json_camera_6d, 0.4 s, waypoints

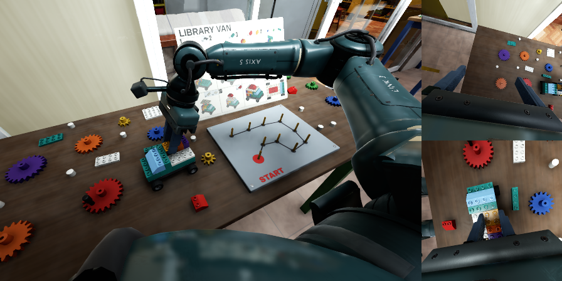R -106 9 436, -32 78 54, -51 -62 59, 30. L -509 5 77, -25 21 94, 90 -31 31, 110. Base. Head -26 46. Camera 399, 0 -70 -72
{"right": {"position": [-0.106, 0.009, 0.436], "rotation": [-0.797, 0.082, -0.598, -0.510, -0.621, 0.595], "gripper": 0.030}, "left": {"position": [-0.509, 0.005, 0.077], "rotation": [-0.357, -0.927, 0.115, 0.899, -0.307, 0.311], "gripper": 0.110}, "base": [0.000, 0.000, 0.000], "head": [-0.451, 0.800]}

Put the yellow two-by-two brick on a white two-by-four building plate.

{"right": {"position": [-0.104, 0.009, 0.438], "rotation": [-0.800, 0.078, -0.595, -0.505, -0.624, 0.597], "gripper": 0.019}, "left": {"position": [-0.509, 0.005, 0.078], "rotation": [-0.357, -0.927, 0.117, 0.899, -0.307, 0.311], "gripper": 0.110}, "base": [0.000, 0.000, 0.000], "head": [-0.449, 0.800]}
